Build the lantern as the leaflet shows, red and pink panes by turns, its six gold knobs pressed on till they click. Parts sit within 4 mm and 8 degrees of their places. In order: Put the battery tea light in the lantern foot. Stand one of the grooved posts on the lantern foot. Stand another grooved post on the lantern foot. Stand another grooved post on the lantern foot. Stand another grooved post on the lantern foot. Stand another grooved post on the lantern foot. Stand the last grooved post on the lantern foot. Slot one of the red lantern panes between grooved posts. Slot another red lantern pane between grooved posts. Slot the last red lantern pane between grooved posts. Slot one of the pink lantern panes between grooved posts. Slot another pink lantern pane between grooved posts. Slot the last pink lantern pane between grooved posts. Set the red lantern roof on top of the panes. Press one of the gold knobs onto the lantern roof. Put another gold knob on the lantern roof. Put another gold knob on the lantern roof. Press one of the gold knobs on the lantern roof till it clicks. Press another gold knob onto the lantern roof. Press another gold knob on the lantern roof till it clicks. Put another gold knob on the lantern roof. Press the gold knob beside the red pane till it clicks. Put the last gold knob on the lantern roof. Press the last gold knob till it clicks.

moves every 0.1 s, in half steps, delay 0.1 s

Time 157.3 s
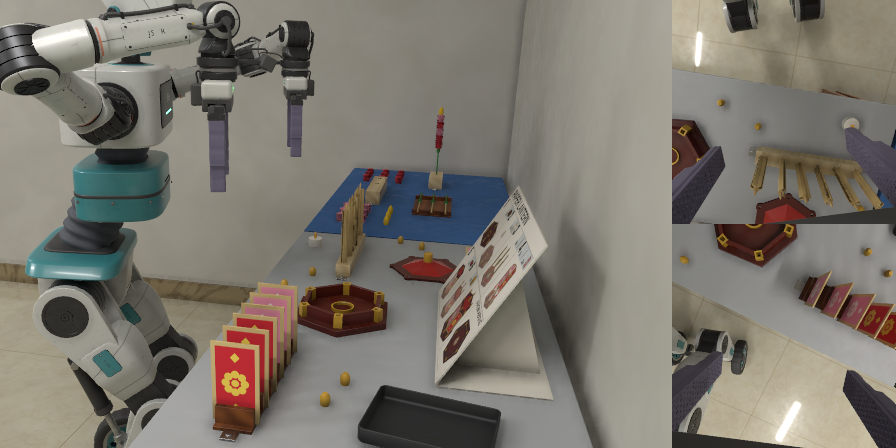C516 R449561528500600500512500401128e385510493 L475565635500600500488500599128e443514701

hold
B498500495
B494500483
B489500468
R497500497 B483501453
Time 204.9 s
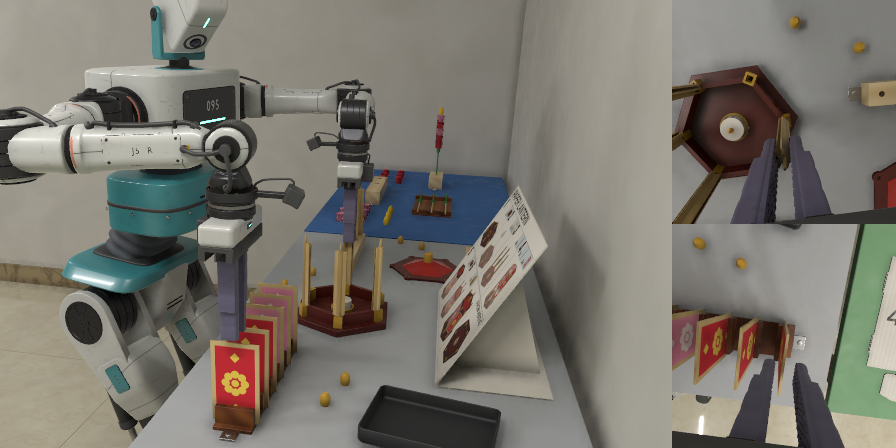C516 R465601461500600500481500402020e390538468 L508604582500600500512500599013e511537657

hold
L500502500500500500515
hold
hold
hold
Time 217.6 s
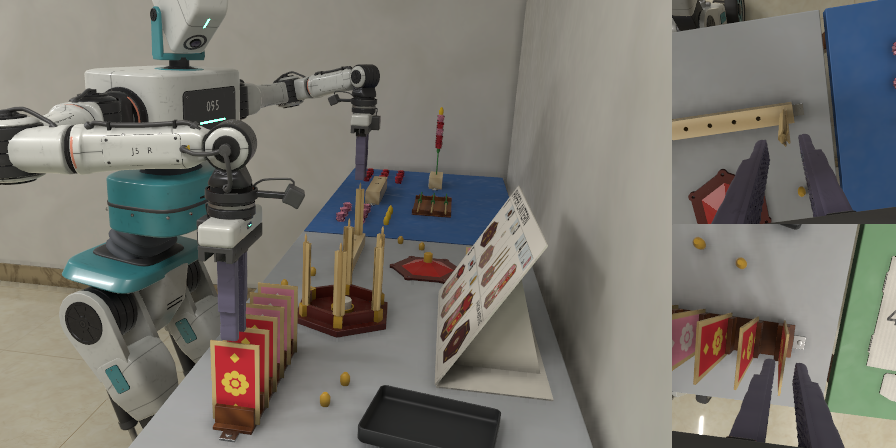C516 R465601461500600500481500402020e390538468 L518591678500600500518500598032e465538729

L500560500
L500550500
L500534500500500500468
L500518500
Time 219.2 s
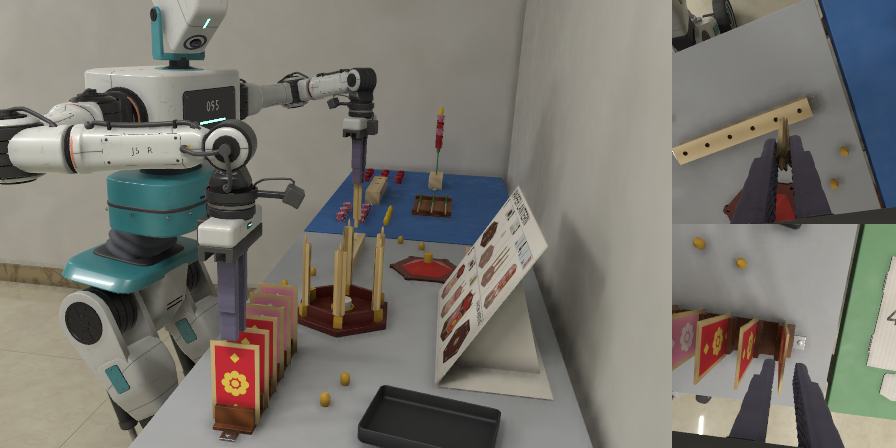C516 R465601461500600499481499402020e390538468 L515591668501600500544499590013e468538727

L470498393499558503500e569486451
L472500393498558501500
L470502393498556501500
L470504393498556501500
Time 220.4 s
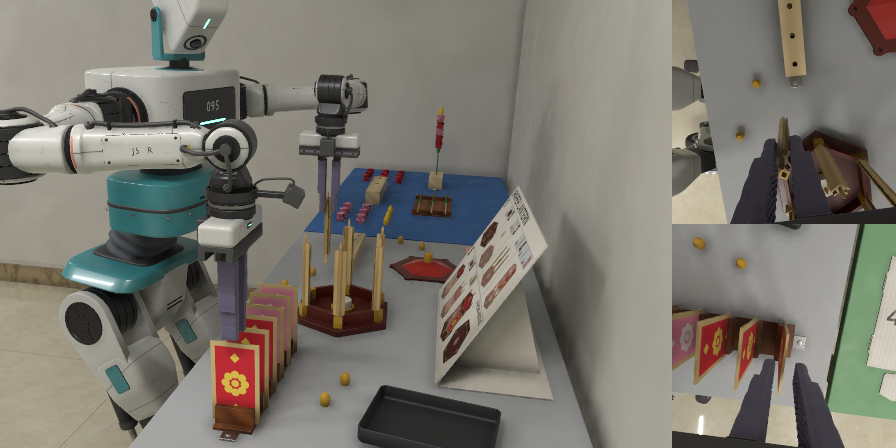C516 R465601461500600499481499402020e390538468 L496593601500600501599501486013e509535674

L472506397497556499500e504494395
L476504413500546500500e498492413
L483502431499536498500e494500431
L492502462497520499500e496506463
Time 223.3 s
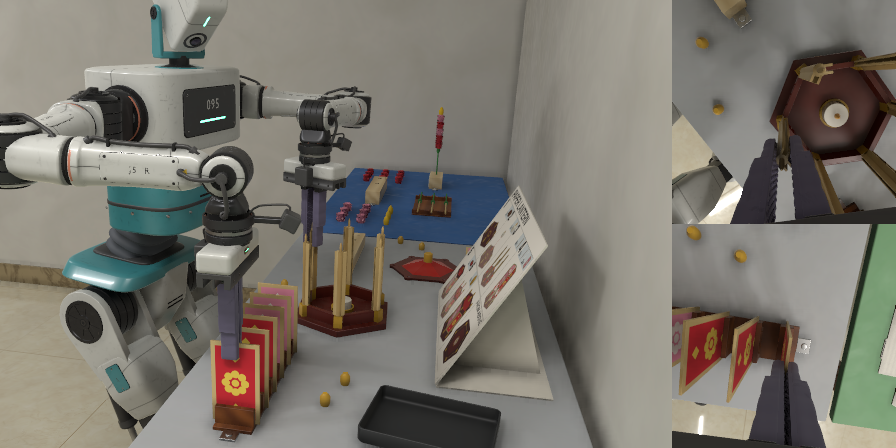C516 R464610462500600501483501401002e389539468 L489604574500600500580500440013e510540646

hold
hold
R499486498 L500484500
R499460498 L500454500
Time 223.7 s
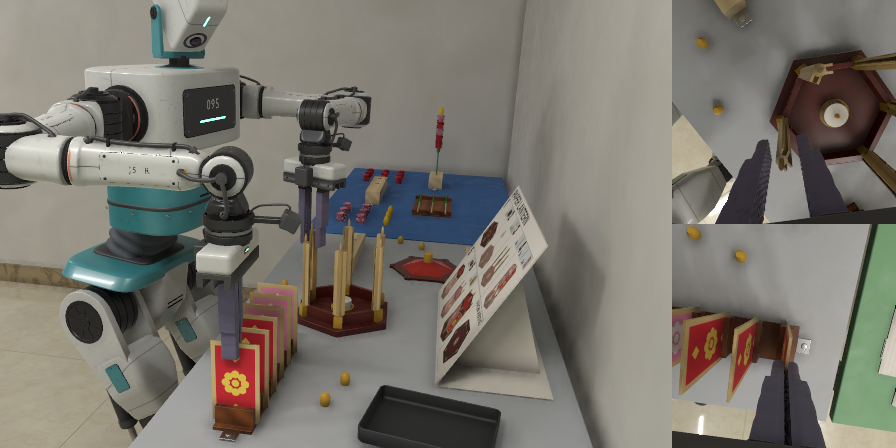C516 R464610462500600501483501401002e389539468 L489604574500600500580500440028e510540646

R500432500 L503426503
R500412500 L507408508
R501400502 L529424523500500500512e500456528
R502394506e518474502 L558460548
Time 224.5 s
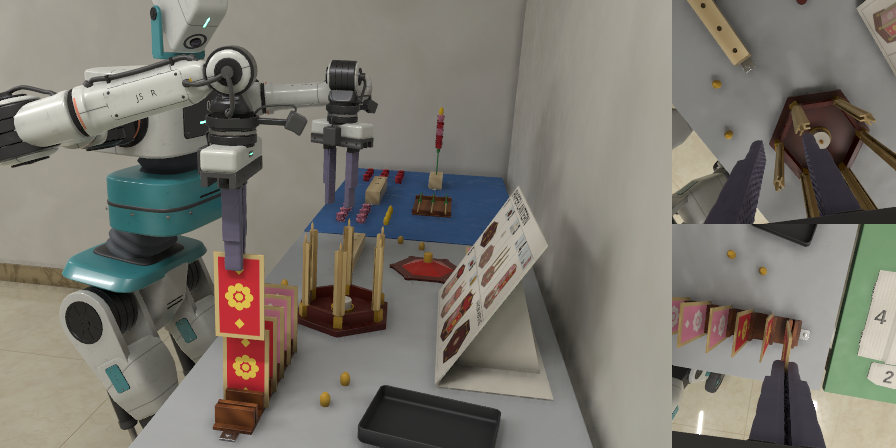C516 R465577466500600500485500401002e394531469 L503585585500600500580500440040e511531661

R527446590502486499500e545468510 L577544564
R528452592503486501500e543452515 L576548560
R528462597501486502500e544448519 L573550559
R530478602500486500500e549460521 L574550561
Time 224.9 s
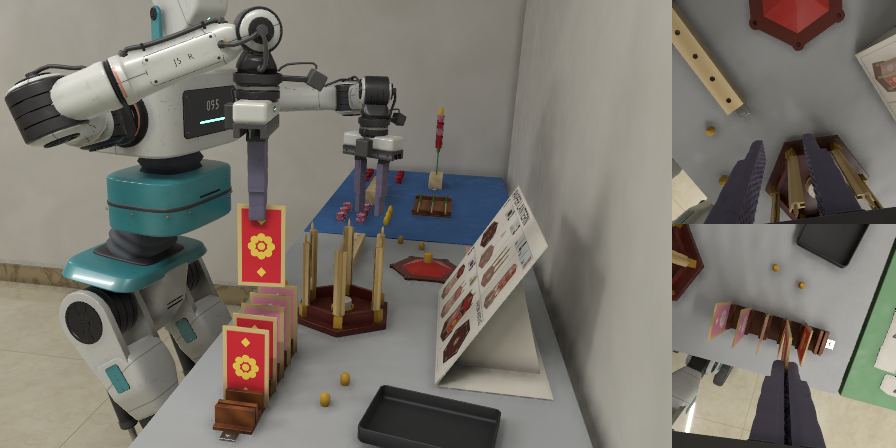C516 R471565485500600500495500400002e404523471 L520593599499600500580500440040e509537674

R531492604502486499500 L574550561
R531500604502484499500 L573550559
R531502606502484499500 L573550559
R531502606502486499500 L574550561
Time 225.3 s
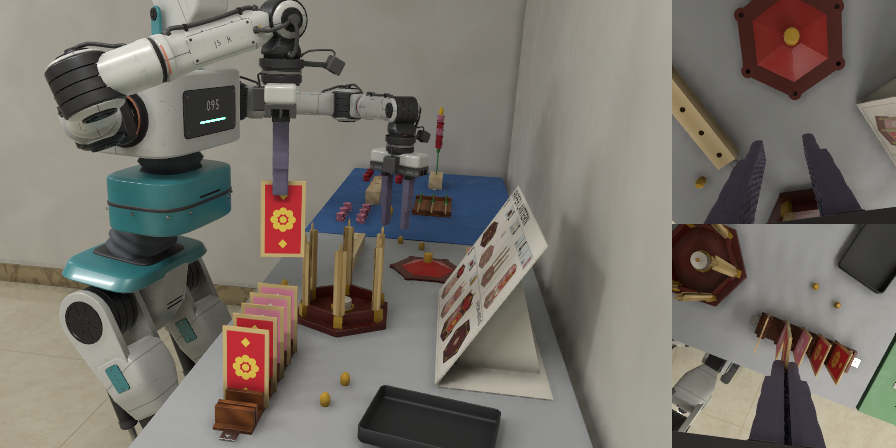C516 R477560507500600499506499400002e416517476 L536604612499600500580500440040e507542682

R531502606502486499500e564478541 L574548561
R531502604502486499500 L574550561
R531502604502486499500 L564548552
R531502606502486499500 L545544536
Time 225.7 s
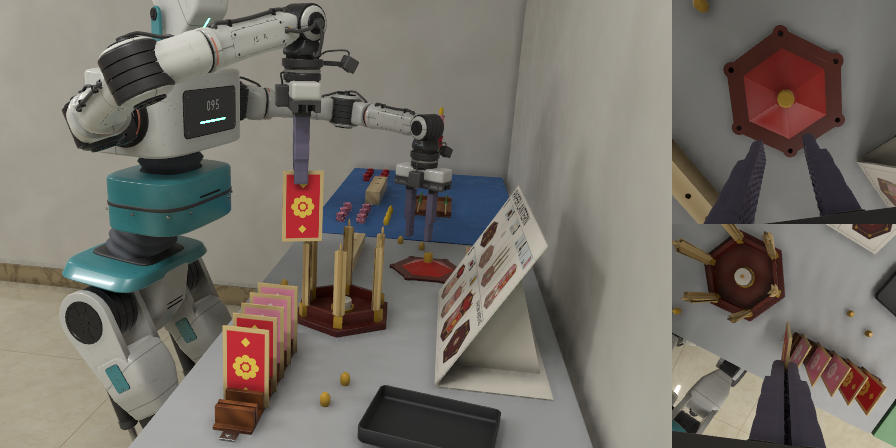C516 R485561533500600499519499402002e431512485 L554616627499600500580500440040e506546685

R531502606502486499500 L525532520
R529502605500486500500e559484571
R531502604500486500500e554484577 L503502501
R531500604501486497500e551490581
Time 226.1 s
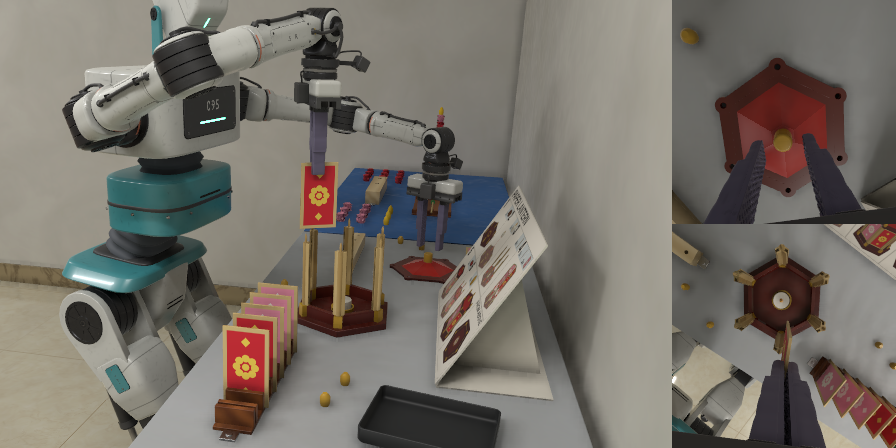C516 R491561553499600500528500404002e445510500 L561623633499600500580500440040e506549684

R528504592501486497500e542496574
R523510573502490499500e531500561
R514510546502494499500
R506506519
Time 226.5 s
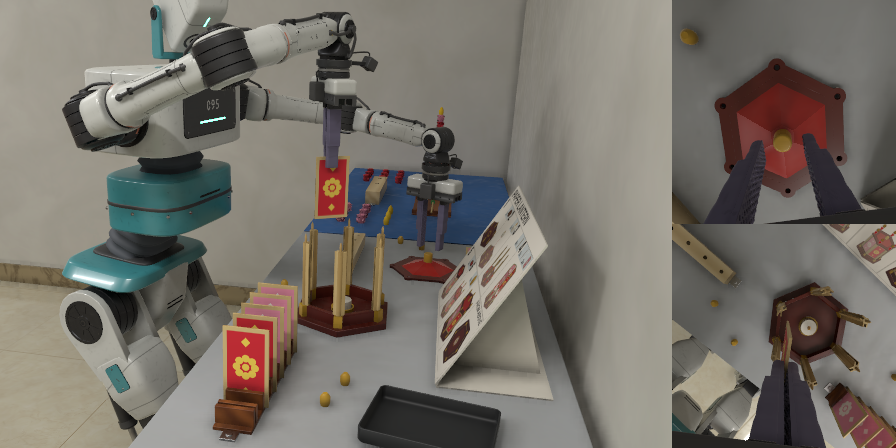C516 R498562576499600500538500408002e455508516 L561623633500600500580500440040e506549684

hold
hold
hold
R497518499
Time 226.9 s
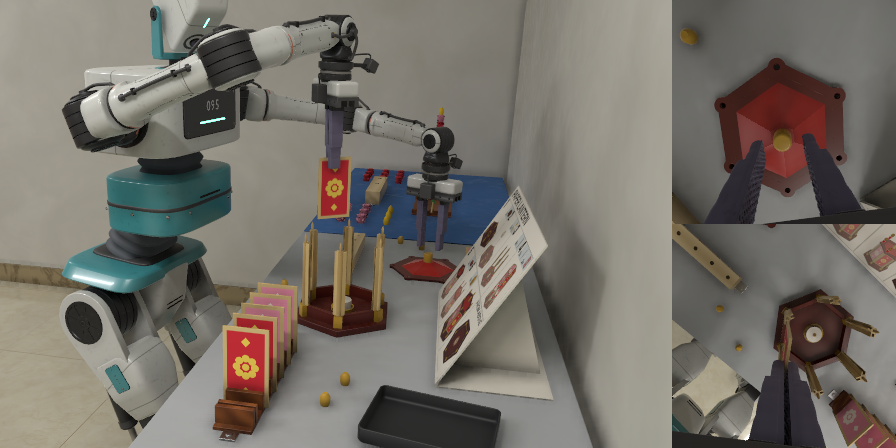C516 R499563579500600500539500408002e456508518 L561623633500600500580500440040e506549684

R497534499
R497536499
R500528500
R500514500
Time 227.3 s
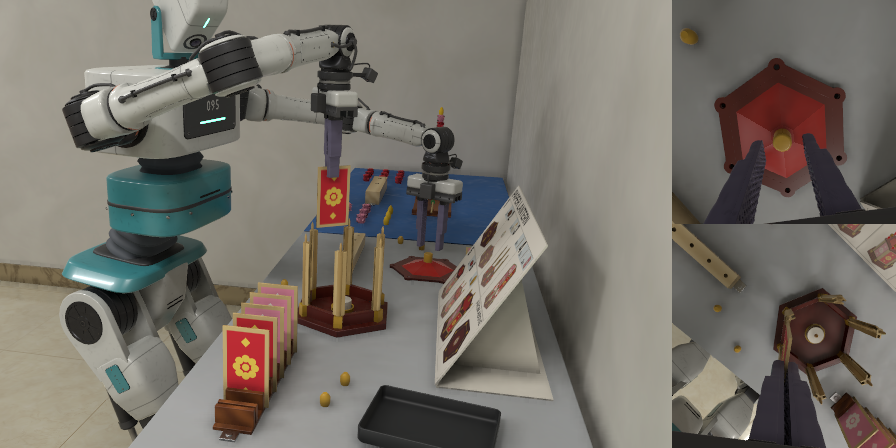C516 R498568579500600500539500408002e457511517 L561623633500600500580500440040e506549684

hold
hold
R499510498
R499508498
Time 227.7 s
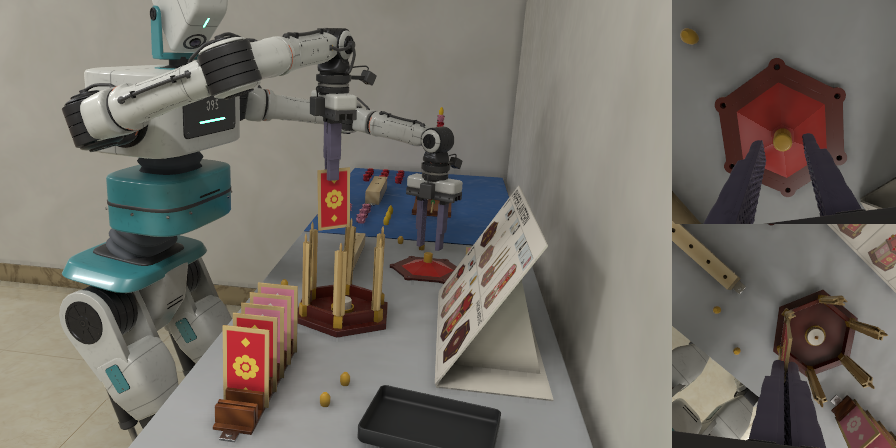C516 R498569579501600501539500408002e456512516 L561623633500600500580500440040e506549684

R500494500
R502478499
R500466500 L500500500
R498468501
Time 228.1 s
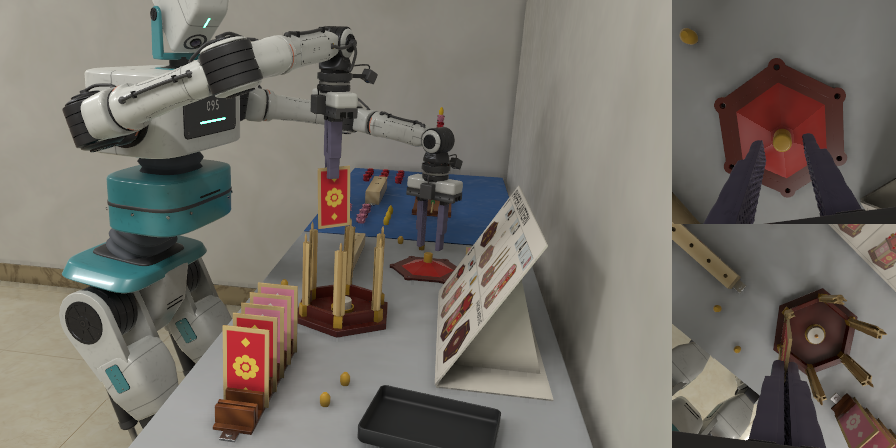C516 R498568579500600500539500408002e456511517 L561623633500600500580500440040e506549684

R500480500
hold
hold
hold
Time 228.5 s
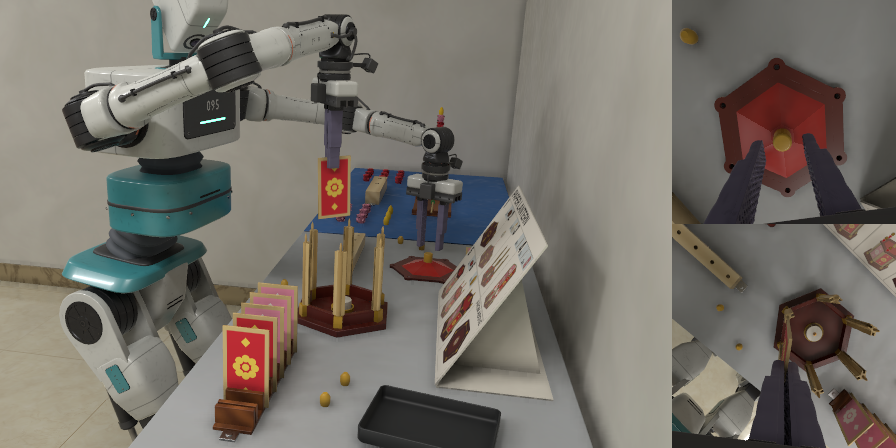C516 R498563578500600500539500408002e456509518 L561623633500600500580500440040e506549684

R497518499
R495536498
R497538497
R500528500
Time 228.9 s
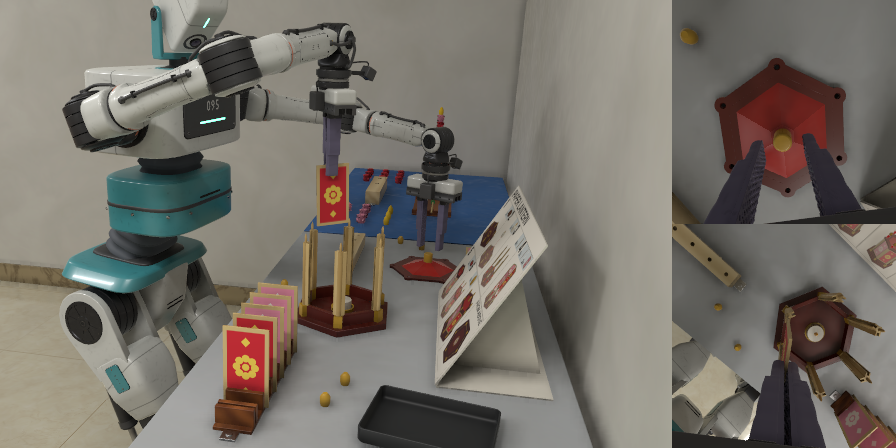C516 R497568578500600500539500408002e456511517 L561623633500600500580500440040e506549684

R500514500e500500500
R499508498499502503500
hold
R497508499499500503500
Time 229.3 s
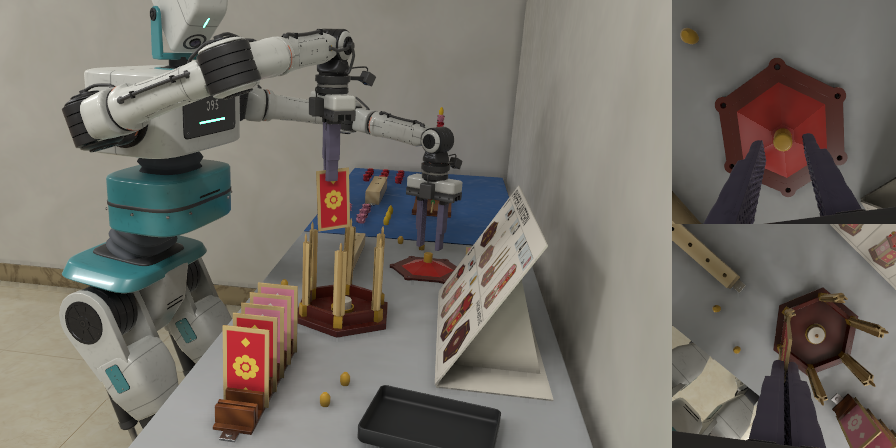C516 R498570578500600501539500408002e456512516 L561623633500600500580500440040e506549684

hold
hold
R500492500
R500476500
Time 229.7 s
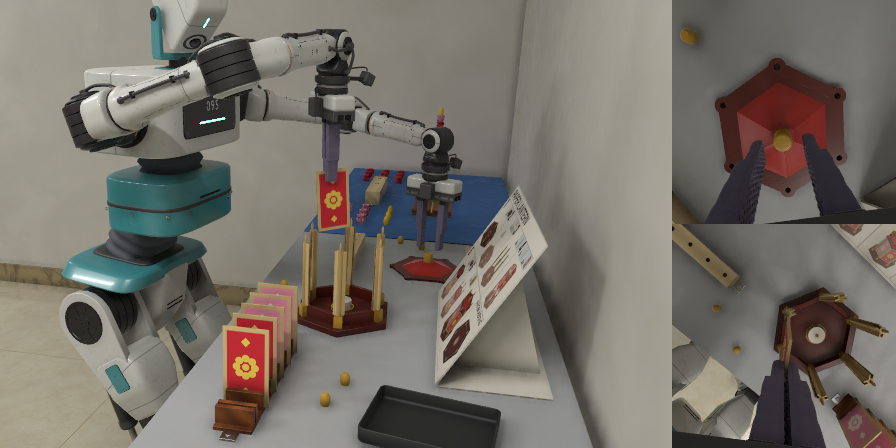C516 R497570578500600500539500408002e456512515 L561623633500600500580500440040e506549684

R501466502
R500468500
R500480500
hold
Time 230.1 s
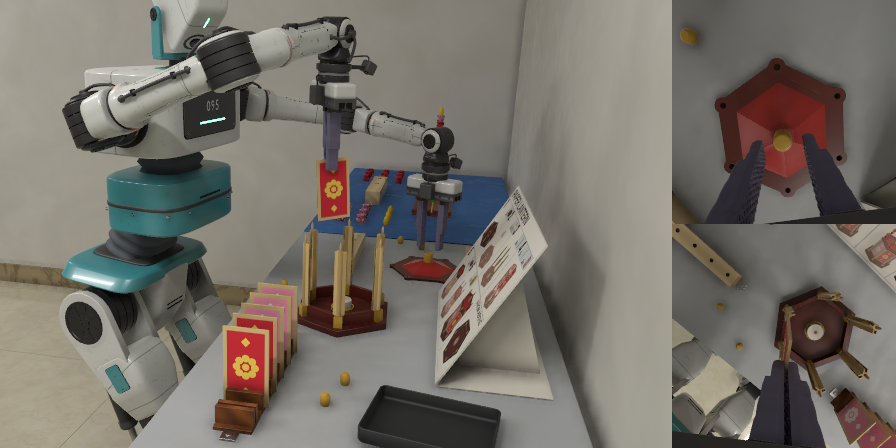C516 R497564578500600500539500408002e456509517 L561623633500600500580500440040e506549684

hold
R500500500
R500502500
R500518500500502500500
R499534498500504500500
R499536498
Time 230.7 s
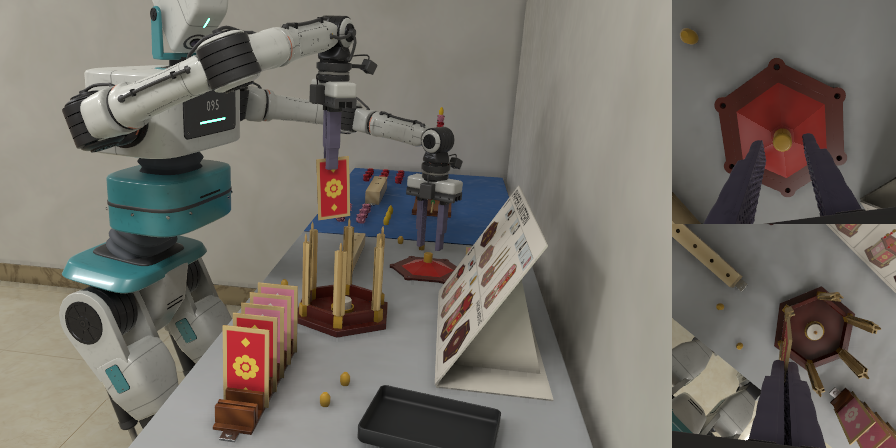C516 R497565578500600500538500408002e456510517 L561623633500600500580500440040e506549684

R500528500
R500514500
hold
hold
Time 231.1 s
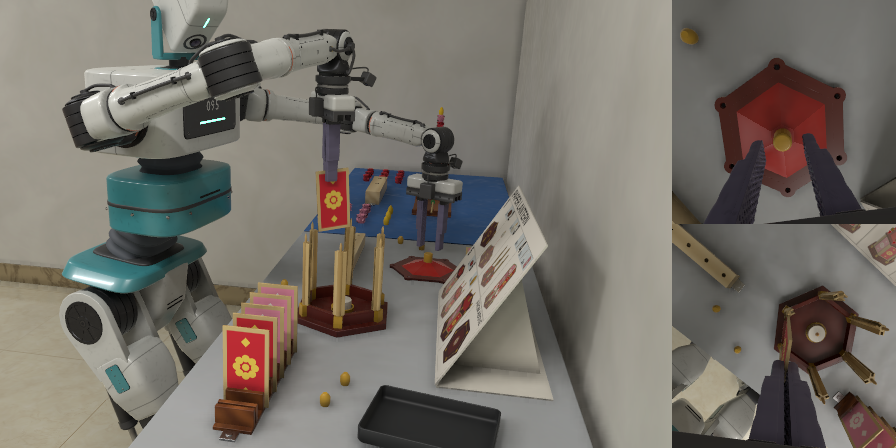C516 R497570578500600500537500407002e456512516 L561623633500600500580500440040e506549684

R500490500
R500476500
R500466500e494478507
R500468500
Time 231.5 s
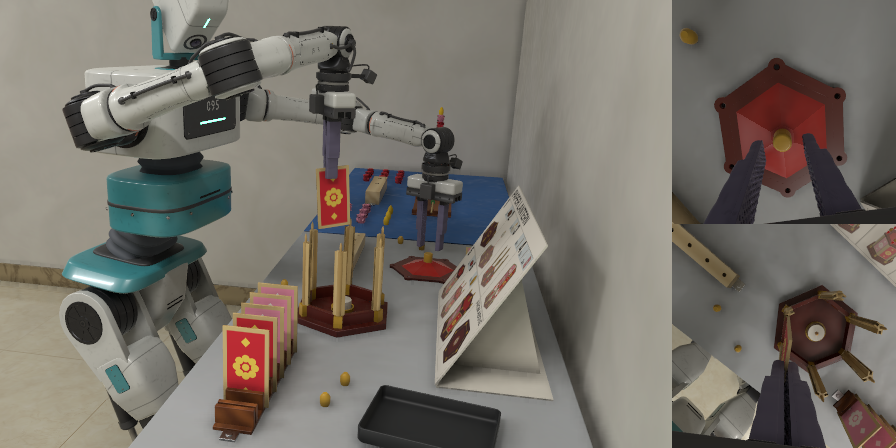C516 R497568578499600500537500407002e456511516 L561623633500600500580500440040e506549684

R500480500
hold
hold
hold
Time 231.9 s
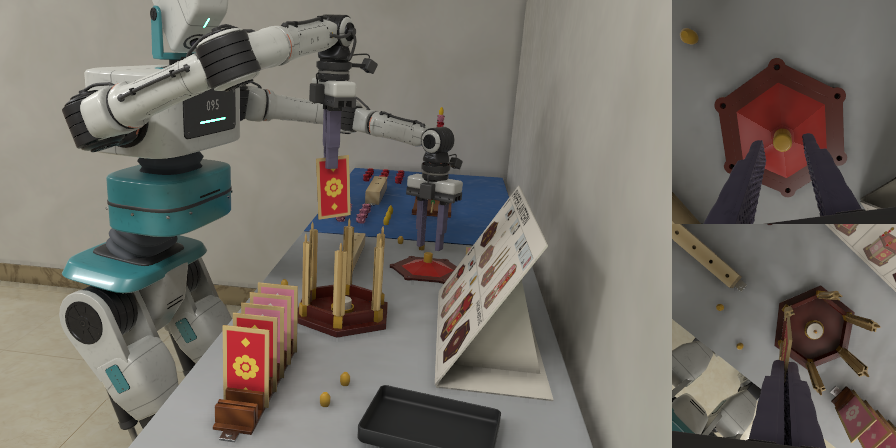C516 R497563578499600500537500407002e456508517 L561623633500600500580500440040e506549684

R500500500500498504500
R500502500497496508500
R500504500497496508500
R500506500496498506500
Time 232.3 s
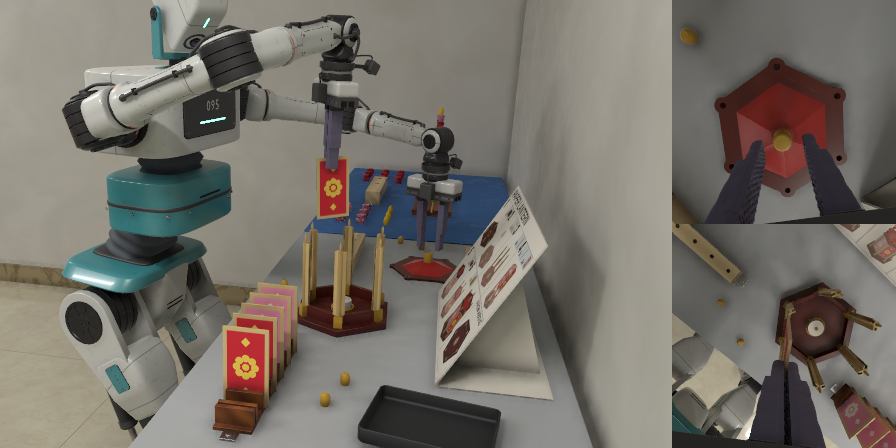C516 R497563578496600499539500408002e456509519 L561623633500600500580500440040e506549684

R500516500497498503500
R500530500
R500532500
R500526500
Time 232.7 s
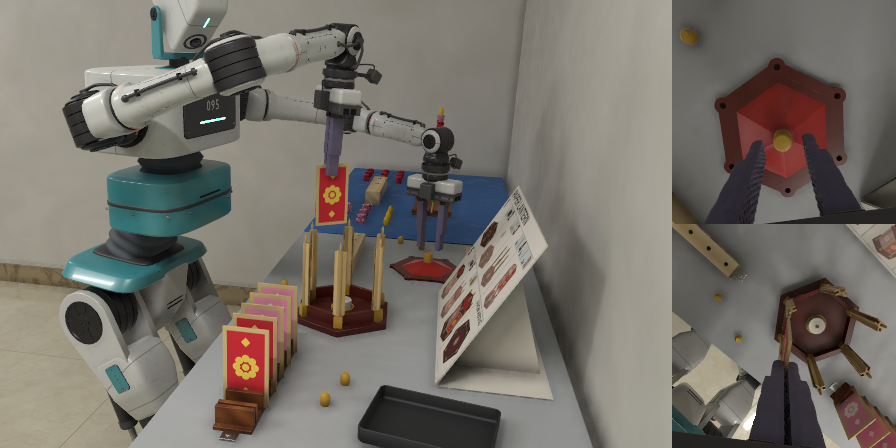C516 R497568578493600497540500408002e458511520 L561623633500600500580500440040e506549684

R500514500
hold
R500500500
hold
R500504500
R500526500
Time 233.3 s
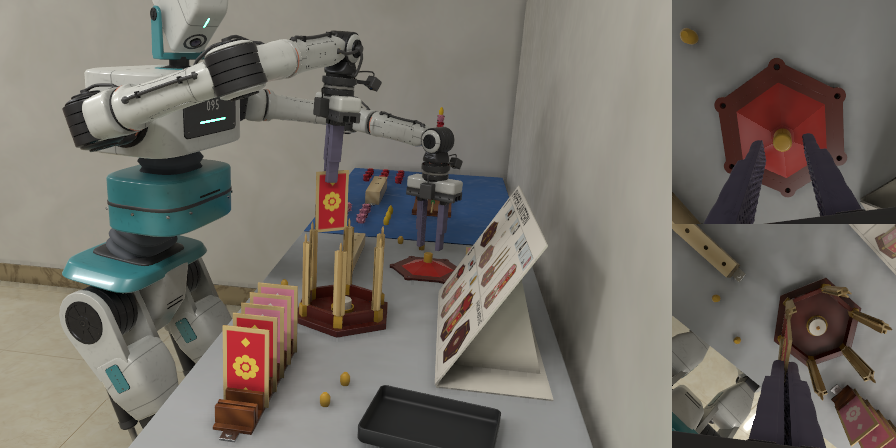C516 R497570578494600497540500408002e458513519 L561623633500600500580500440040e506549684

R500554500
R500578500e507532491
R500592500e507538491
R500592500e508542493
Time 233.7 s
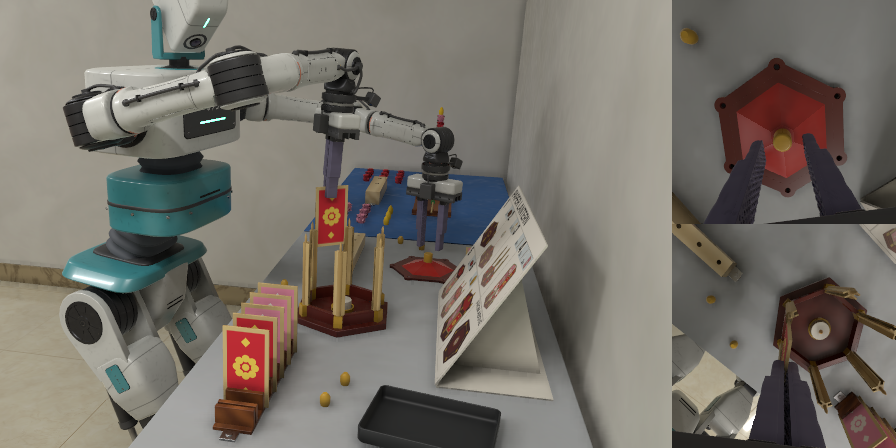C516 R497581578493600497540500408002e459517518 L561623633500600500580500440040e506549684

R500586500e509544496
R500566500e505530496
R500544500500500500514
R500520500
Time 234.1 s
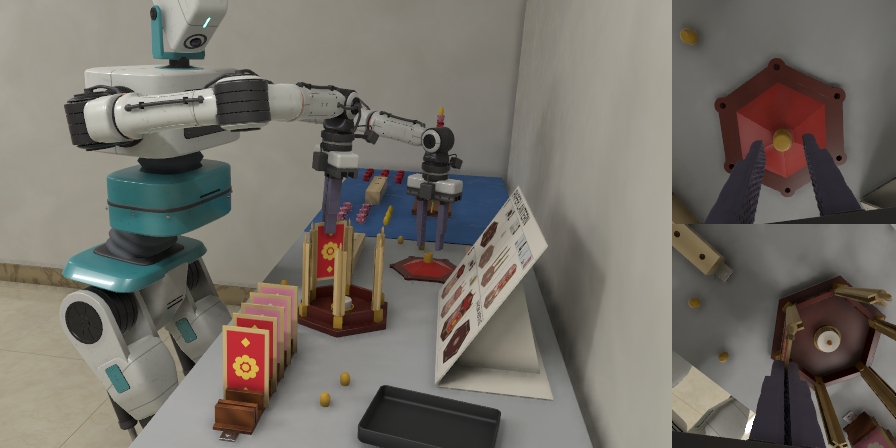C516 R497599578493600497540500408002e461526517 L561623633500600500580500440040e506549684

hold
hold
hold
hold
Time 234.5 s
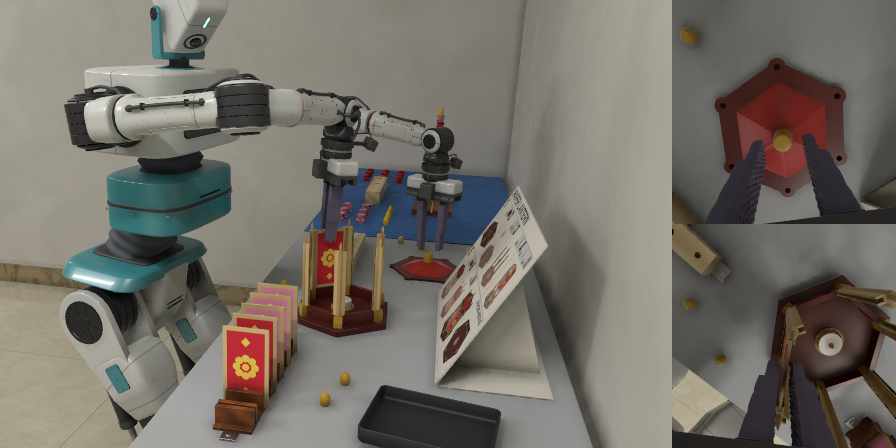C516 R497602578493600497540500408016e461527517 L561623633500600500580500440040e506549684

R499494498
R500472496500502500500
R500452485502506499504
R495458450502510499500
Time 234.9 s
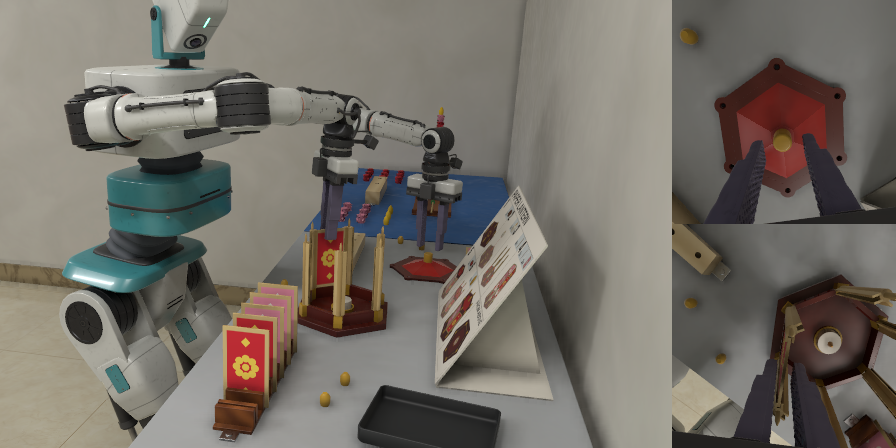C516 R497601578493600497540500408016e461526517 L561623633500600500580500440040e506549684

R491476413500514500500
R489488397499516498500
R489488397501516497500e449492426
R490488399500514500500e445492432
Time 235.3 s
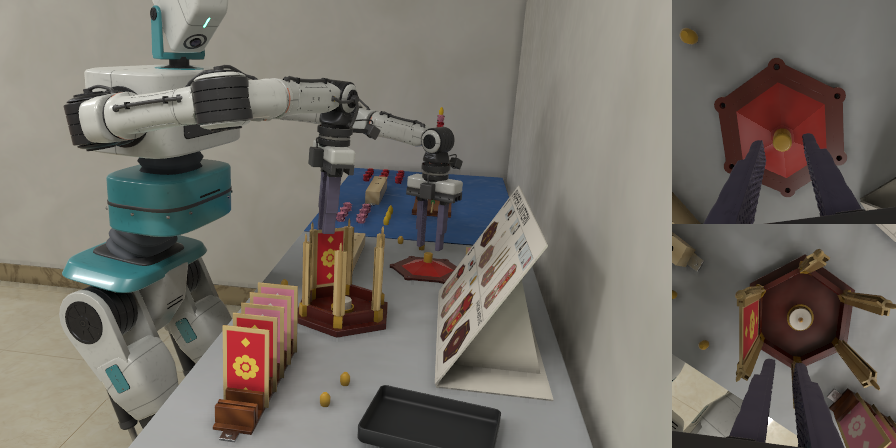C516 R496593565494600498532500405020e453524503 L561623633500600500580500440040e506549684

R491490396500514500500e446496440
R488492395499516498500
R485494396499516498500
R479498399499516498500
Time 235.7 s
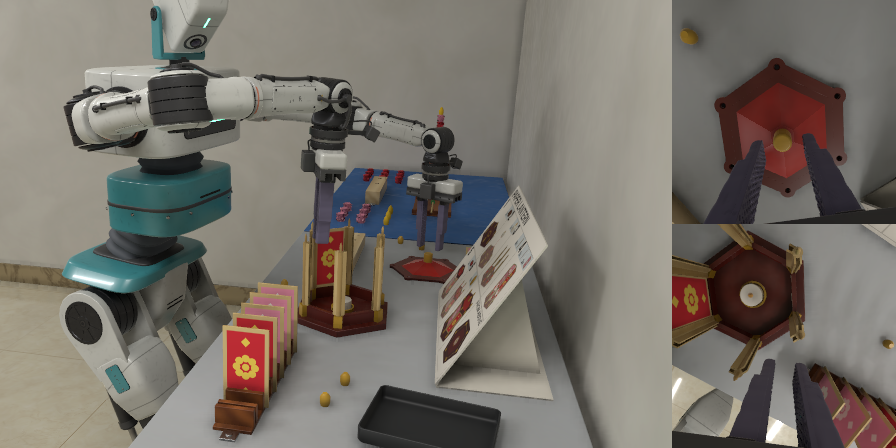C516 R494591542495600500521501402020e440523489 L561623633500600500580500440040e506549684

R475502400499516498500
R470508402500514500500e432504458
R465512402498514501500e429508462
R462516403497516499500e428512466
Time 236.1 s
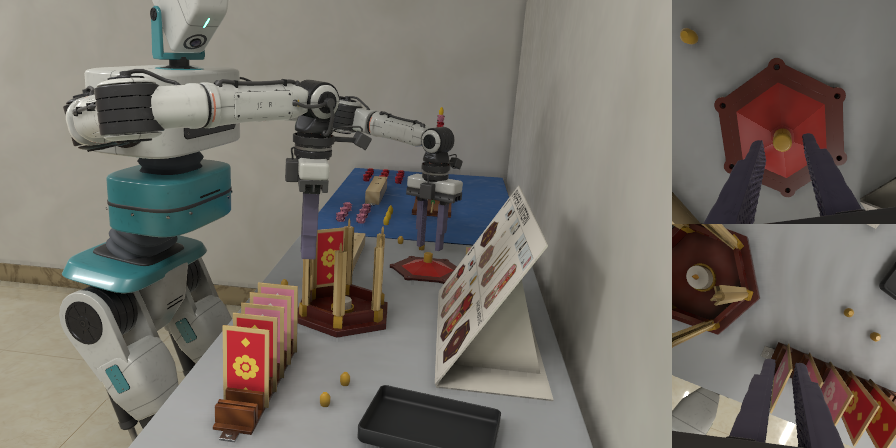C516 R488591517497600501507501400020e425525478 L561623633500600500580500440040e506549684

R457520407499516498500 Le502490499
R455522408499516498500
R455522408499516498500
R456522410499516498500
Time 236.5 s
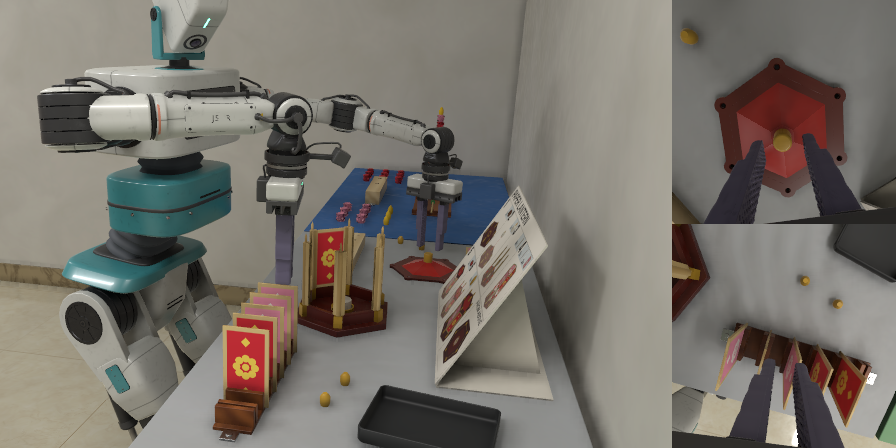C516 R478595496499600501495501400020e408528471 L561623633500600500580500440040e506548684

R458522411497514499500
R463518424498512501500
R473514442500510500500
R486508469
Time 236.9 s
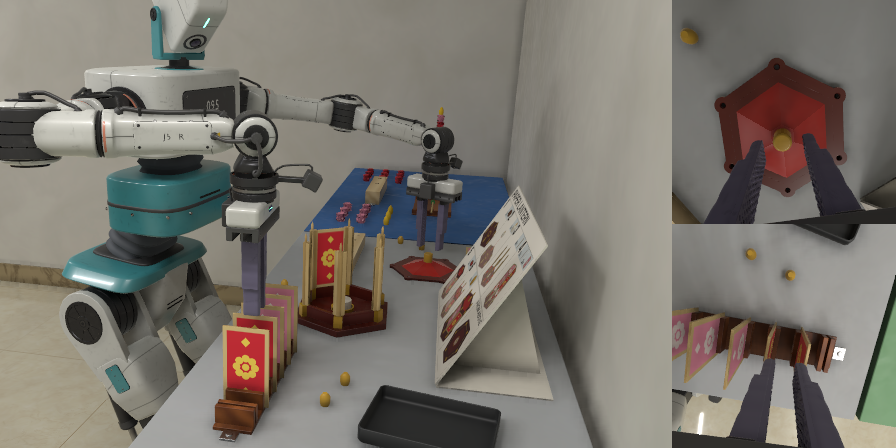C516 R469600478500600501485500401020e395533468 L561623633500600500580500440040e506548684

R496502489
hold
hold
hold
hold
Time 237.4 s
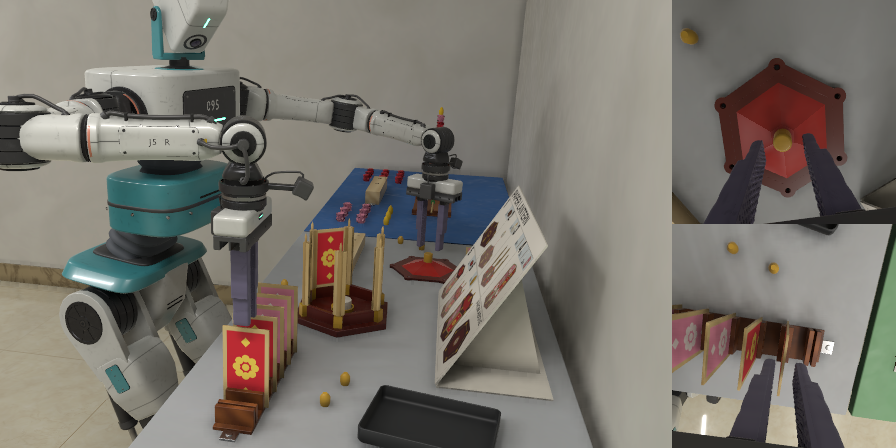C516 R467601473500600500483500402020e392533468 L561623633500600500580500440040e506548684

R501520502
R501540502
R501544502
R502534499500500500480
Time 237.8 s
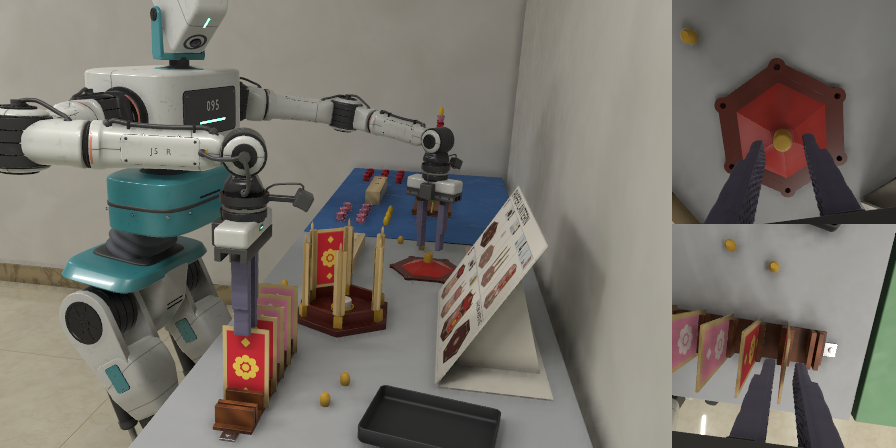C516 R467606474500600500483500402020e393535468 L561623633500600500580500440040e506548684

R500520500
hold
R500500500
hold
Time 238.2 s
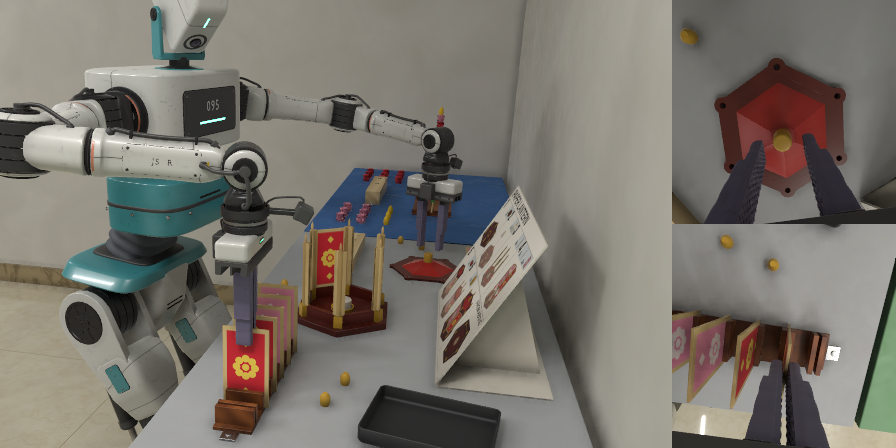C516 R467610474500600500483500402006e393536468 L561623633500600500580500440040e506548684

hold
R501494502
R501474502e498486501
R501448502
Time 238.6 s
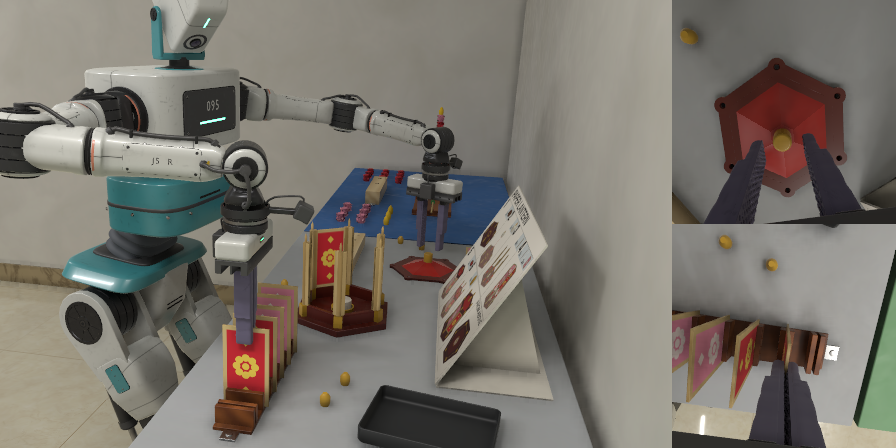C516 R467609473499600500482500402002e393536468 L561623633500600500580500440040e506548684

R501424502
R501412502
R500402500
R502400506498496501500
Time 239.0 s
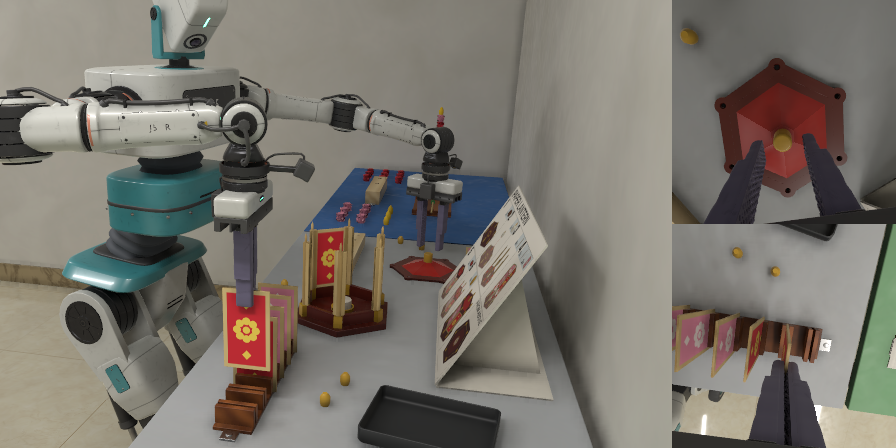C516 R468592474500600500483500402002e393532468 L561623633500600500580500440040e506547684

R517410526498484501500e526464507
R532422548500470500500
R542430563501460502500
R545438570501456502500
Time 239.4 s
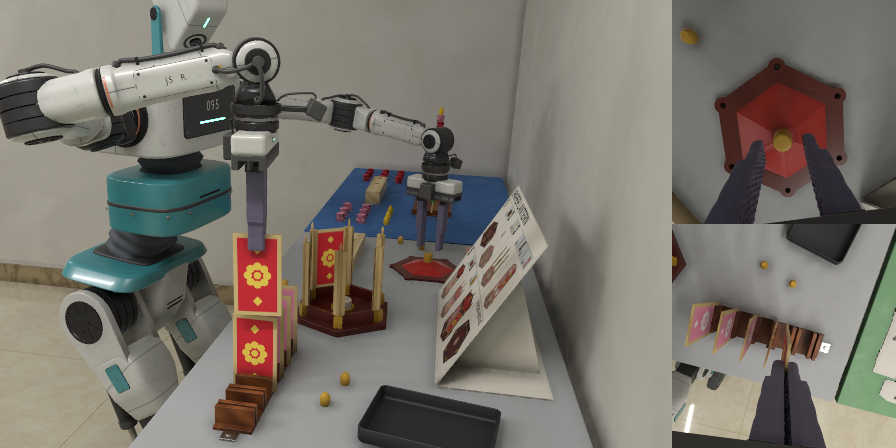C516 R472573481500600500499500400002e398524470 L561623633500600500580500440040e506547684

R549446573500454500500
R550454577499454498500
R554470582502456499500e566472532
R557488585502456499500e568476535
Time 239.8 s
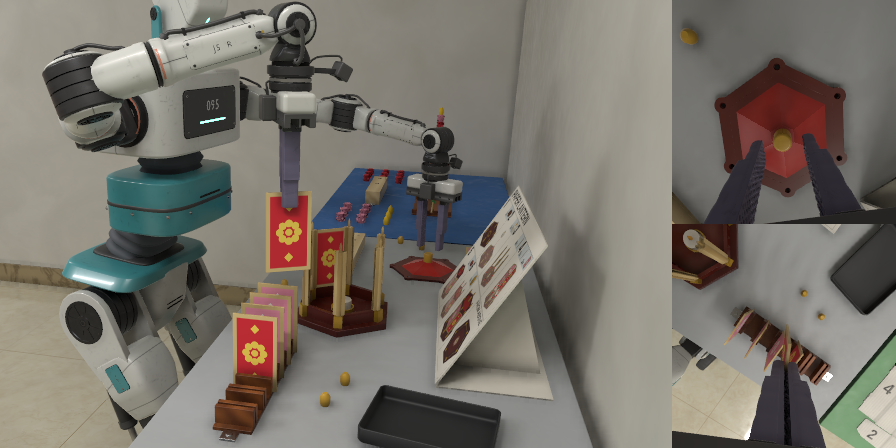C516 R482562495500600499529500404002e413518475 L561623633500600500580500440040e506547684

R558498587500456500500
R556504587499456498500
R556506587501454497500
R558504587502454499500
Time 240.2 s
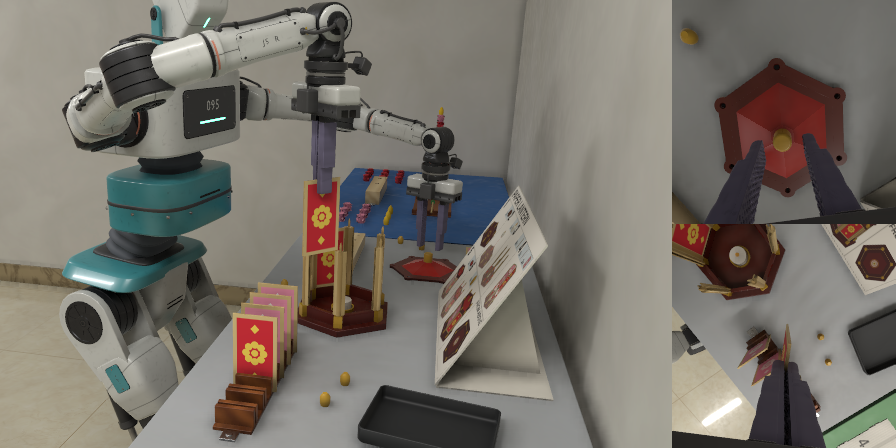C516 R496561517500600499563500422002e429514483 L561623633500600500580500440040e506547684

R558504587500456500500e567492561
R558506587499456498500e563490565
R556504587501456497500e560496571
R556504587502456499500e556500577
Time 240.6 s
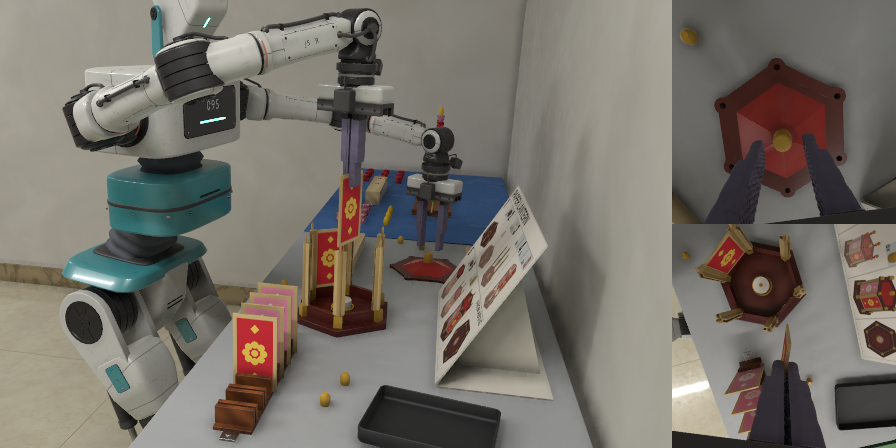C516 R507562533499600499583500444002e444513497 L561623633500600500580500440040e506547684

R558504587499454498500
R556504586499456498500
R547504574501464497500
R537502554501472497500
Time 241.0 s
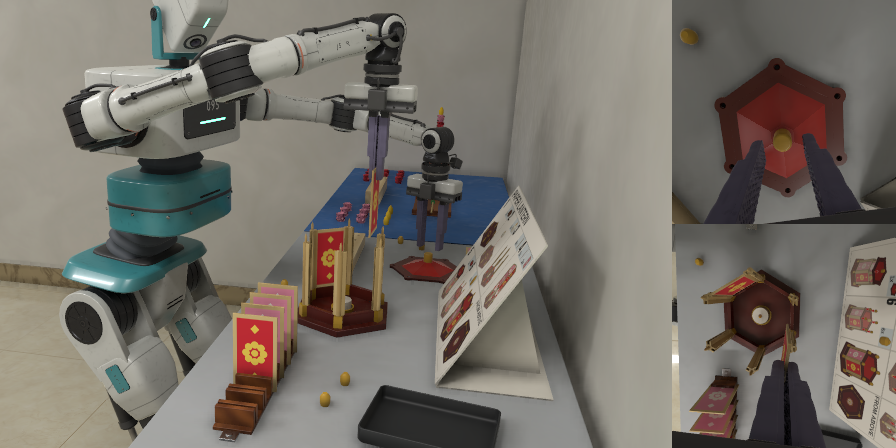C516 R520563555499600500598501479002e457513516 L561623633500600500580500440040e506547684

R521500526499484498500
R507500508
hold
R499500498
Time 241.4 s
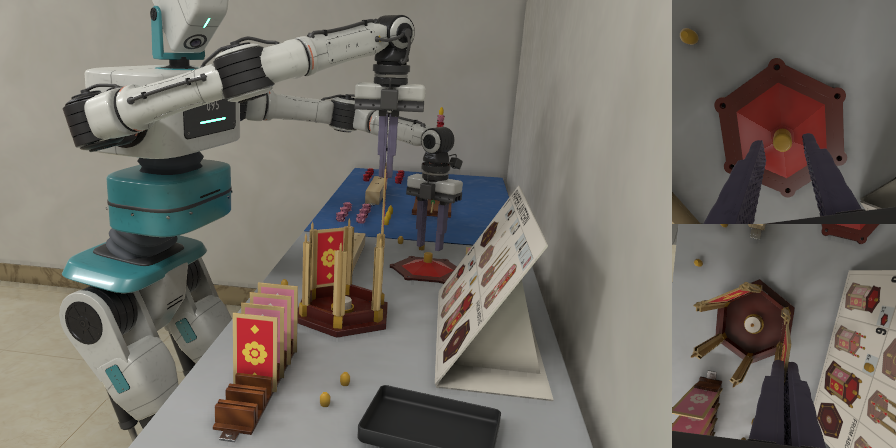C516 R524563560500600499599500489002e461514525 L561623633500600500580500440040e506547684

hold
hold
R500518500
R499536498503500501500
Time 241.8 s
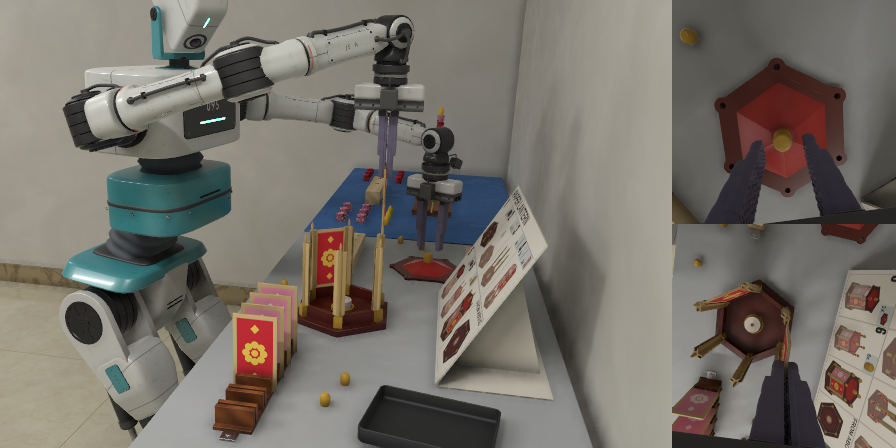C516 R524563560500600499599500488002e460514525 L561623633500600500580500440040e506547684

R499538498
R500526500
R500514500
hold
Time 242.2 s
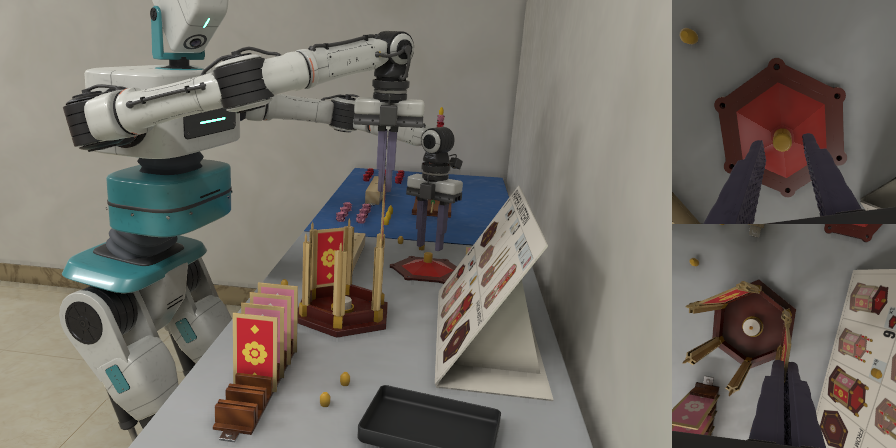C516 R524570560500600501599501489002e461518522 L561623633500600500580500440040e506548684

hold
hold
R500526500e500504494
R500556500
R500580500
